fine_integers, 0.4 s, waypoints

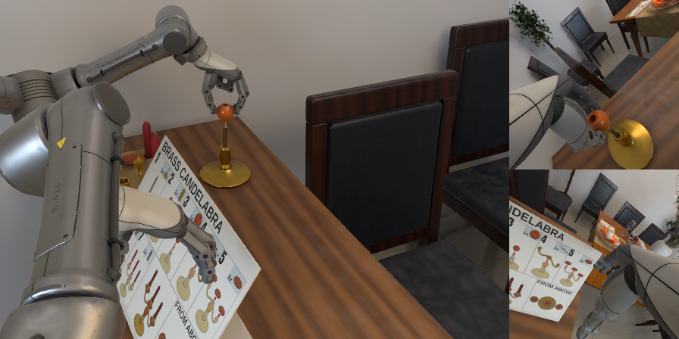R 511 -136 289, 1 0 -100, 100 0 1, 104, tips 9 -10 133, 25 112 135, 7 113 135, -11 113 131. L 739 514 192, 2 0 -100, -100 5 -2, 35, tips 15 -26 134, 26 -77 135, 7 -77 135, -11 -46 60. Base. Camera 481 -720 806, 22 82 -53, 97 -25 2
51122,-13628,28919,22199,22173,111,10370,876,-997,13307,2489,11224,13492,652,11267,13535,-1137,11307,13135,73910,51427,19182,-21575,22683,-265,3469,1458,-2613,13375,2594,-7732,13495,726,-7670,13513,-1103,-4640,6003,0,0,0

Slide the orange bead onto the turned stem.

51134,-13643,28903,22196,22170,110,10370,877,-993,13308,2491,11221,13493,655,11266,13535,-1140,11305,13136,73925,51437,18347,-21486,22592,34,1968,1361,-3727,13070,2510,-7160,13391,717,-7073,13355,-1099,-4560,6057,1,0,-4
